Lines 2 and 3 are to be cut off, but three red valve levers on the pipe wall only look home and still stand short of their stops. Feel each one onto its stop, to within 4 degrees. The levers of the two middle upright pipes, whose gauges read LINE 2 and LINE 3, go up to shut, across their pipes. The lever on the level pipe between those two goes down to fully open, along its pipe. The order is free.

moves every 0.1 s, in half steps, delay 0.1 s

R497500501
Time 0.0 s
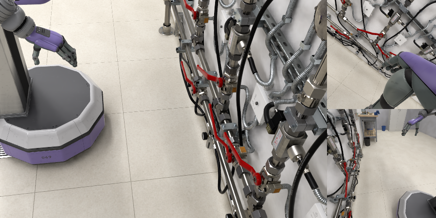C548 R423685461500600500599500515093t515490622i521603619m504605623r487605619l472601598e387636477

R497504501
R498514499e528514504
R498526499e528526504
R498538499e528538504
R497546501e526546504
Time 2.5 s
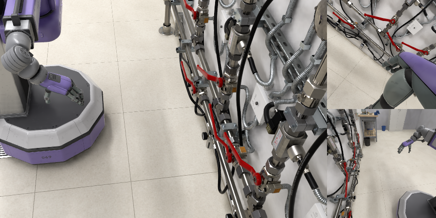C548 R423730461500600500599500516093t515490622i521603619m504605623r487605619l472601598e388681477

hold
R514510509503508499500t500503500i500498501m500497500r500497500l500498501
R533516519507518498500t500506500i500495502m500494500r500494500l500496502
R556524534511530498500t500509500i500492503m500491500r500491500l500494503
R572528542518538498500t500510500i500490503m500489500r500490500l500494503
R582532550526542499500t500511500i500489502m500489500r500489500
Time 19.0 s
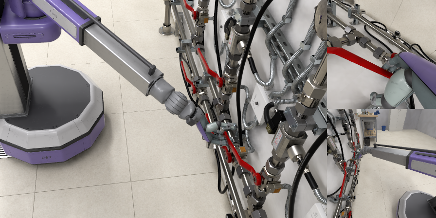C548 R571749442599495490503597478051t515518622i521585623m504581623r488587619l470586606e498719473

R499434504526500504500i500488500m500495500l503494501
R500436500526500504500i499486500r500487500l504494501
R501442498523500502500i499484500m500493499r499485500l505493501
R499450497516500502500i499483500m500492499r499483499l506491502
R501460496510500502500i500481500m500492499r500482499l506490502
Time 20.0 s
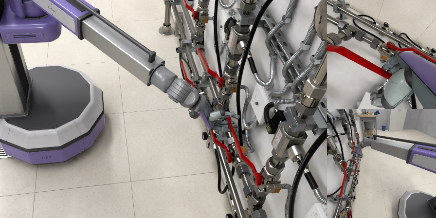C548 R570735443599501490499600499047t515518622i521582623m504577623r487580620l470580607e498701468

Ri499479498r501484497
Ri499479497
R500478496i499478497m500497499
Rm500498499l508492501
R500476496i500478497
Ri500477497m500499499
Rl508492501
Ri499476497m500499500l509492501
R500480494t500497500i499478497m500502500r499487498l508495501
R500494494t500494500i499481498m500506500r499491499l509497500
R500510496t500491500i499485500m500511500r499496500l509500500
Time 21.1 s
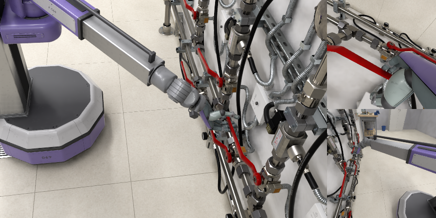C548 R570735443599500490500600499046t515517622i522581623m504577622r488579619l471580607e498701469

R495524496t500489500i499491500m500513500r500498500l507505499
R486534497t500490500i499497500m500511500r500504500l506507498
R466530500i499503500r500510500l502508498
R444518502i500514500r500512500l499507498
R426508502i501516499l498504499
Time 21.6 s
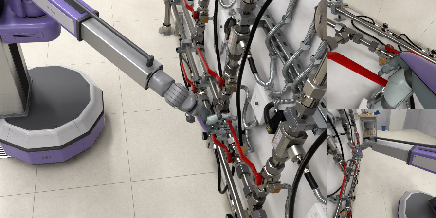C548 R568740443599500489500600500065t515504622i520575623m504592622r488581619l476585605e496706468

R419504499i501513499r500507500l497504499
R417502494i500508499r500505500l498504499
R422500492r500504500
R439500492
R455500494
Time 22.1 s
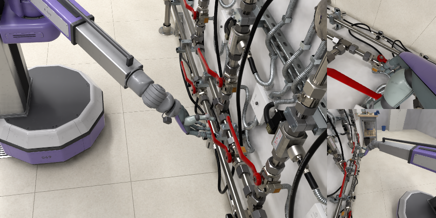C548 R548741442599500490500600500075t515503622i521592622m504593622r488592620l473592603e478707468

R476500495
hold
hold
R499498502
hold
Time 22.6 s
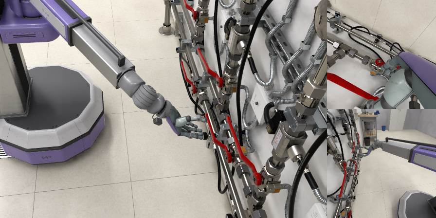C548 R543741441599500490500600500075t515503622i521592622m504593622r488593620l472592603e473707467

hold
hold
hold
hold
hold
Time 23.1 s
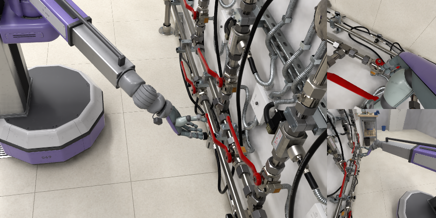C548 R543741441599500490500600500075t515503622i521592622m504593622r488593620l472592603e473707468

done
